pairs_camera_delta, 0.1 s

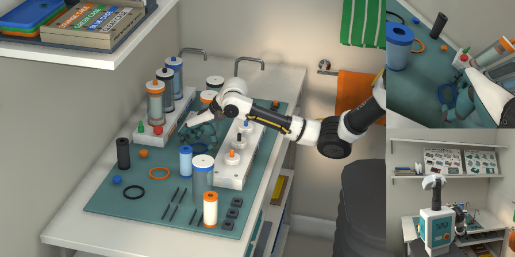R 15 54 1963, 0 86 52, -96 -15 24, 40, tips 15 9 116, 15 85 117, 6 44 74, -10 41 66, -22 39 60. Base. Camera 1889, -1 -86 -51

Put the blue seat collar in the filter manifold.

position x=+1 y=+4 z=+4 rotation rx=+0.0 ry=+0.2 rz=+0.0 grip=+1 thumb thumb_x=+0 thumb_y=+0 thumb_z=+0 index index_x=+0 index_y=+0 index_z=+0 middle middle_x=+0 middle_y=-1 middle_z=+0 ring ring_x=+0 ring_y=+0 ring_z=+0 little little_x=+0 little_y=+0 little_z=+0 | base forward=+0 left=+0 turn_left=+0.0
